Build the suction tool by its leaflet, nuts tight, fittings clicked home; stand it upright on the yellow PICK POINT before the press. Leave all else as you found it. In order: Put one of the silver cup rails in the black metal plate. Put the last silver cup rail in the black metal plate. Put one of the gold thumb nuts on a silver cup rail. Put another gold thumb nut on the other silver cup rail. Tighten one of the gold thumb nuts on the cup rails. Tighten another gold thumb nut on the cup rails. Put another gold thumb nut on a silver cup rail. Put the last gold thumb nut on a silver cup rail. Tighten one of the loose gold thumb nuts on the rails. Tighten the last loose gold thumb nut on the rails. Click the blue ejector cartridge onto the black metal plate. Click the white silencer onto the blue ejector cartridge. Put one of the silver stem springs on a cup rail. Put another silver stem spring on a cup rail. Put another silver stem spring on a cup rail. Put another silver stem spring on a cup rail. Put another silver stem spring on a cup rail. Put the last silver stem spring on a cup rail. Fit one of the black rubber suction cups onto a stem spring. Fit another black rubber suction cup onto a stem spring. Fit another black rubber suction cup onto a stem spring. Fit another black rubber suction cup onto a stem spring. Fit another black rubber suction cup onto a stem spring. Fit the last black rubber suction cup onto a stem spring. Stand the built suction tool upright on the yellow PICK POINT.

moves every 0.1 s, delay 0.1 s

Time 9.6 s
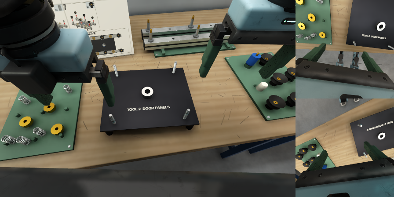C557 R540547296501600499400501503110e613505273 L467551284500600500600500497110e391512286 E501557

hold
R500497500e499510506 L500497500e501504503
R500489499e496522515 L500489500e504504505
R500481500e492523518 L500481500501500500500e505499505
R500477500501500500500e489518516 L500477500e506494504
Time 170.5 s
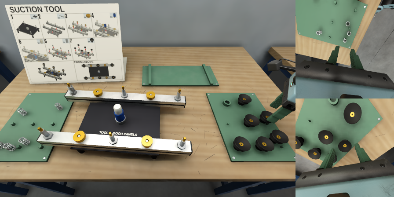C550 R599590312500600499560501580060e639539246 L386574291500600500506500400033e352536224 E500550

L500536500
L500525500
L500513500
hold
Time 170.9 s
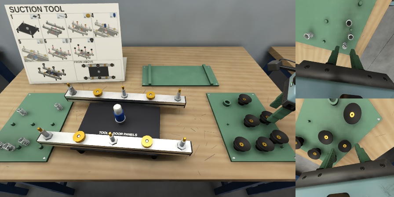C550 R599590312500600499560501580060e639539246 L386591291500600500506500400033e352537221 E500550

hold
hold
L501507500
L501515501
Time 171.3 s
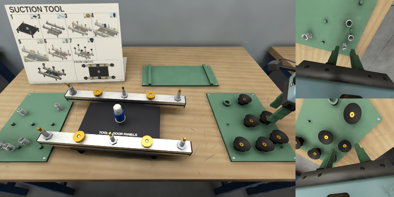C550 R599590312500600499560501580060e639539246 L386591291500600500506500400033e352537221 E500550

L501517500
L500513500
L500508500
hold
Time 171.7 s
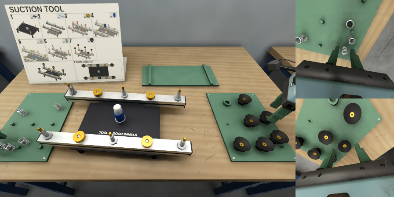C550 R599590312500600499560501580060e639539246 L386598291500600500506500400033e352538222 E500550

hold
L500500500500500500467
hold
hold
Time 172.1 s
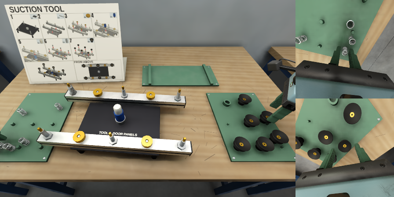C550 R599590312500600499560501580060e639539246 L386598291500600500506500400018e352538222 E500550

hold
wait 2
L500488500
L501476500
L504464500
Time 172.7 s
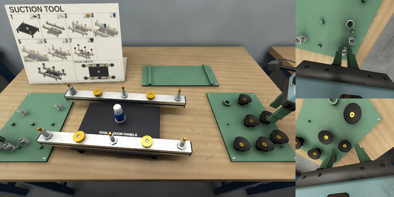C550 R599590312500600499560501580060e639539245 L386596291500600500506500400016e352537222 E500550

L508457500
L517455500
L527458500
L537466500e504493530
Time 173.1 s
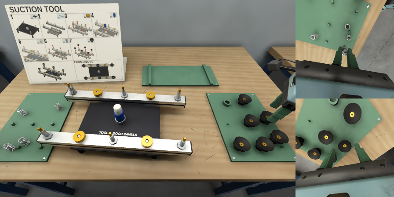C550 R599590312500600499560501580060e639539246 L392576291500600500506500400016e352536227 E500550

Re501497500 L545475501e506490534
L550486501
L551494500
L551498500
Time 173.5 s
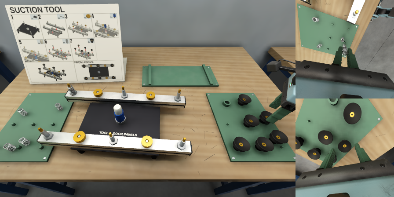C550 R599590312500600499560501580060e639538246 L408567291499600500506500400016e355533239 E500550

L547499500
L536500500
L524500500
L512500500
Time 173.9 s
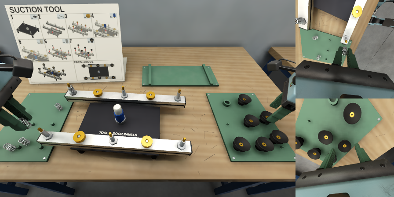C550 R599590312500600499560501580060e639538246 L428567291499600500506500400016e362531256 E500550

L504500500
hold
hold
L500507501
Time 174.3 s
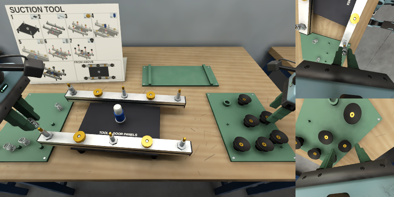C550 R599590312500600499560501580060e639538246 L431567291500600500506500400016e363531259 E500550

L500514501
L500516500
L500514500
L500508500
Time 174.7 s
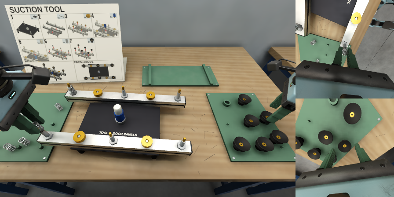C550 R599590312500600499560501580060e639538246 L431572291500600500506500400016e363532258 E500550

hold
hold
L500506500
L500513500e499501498
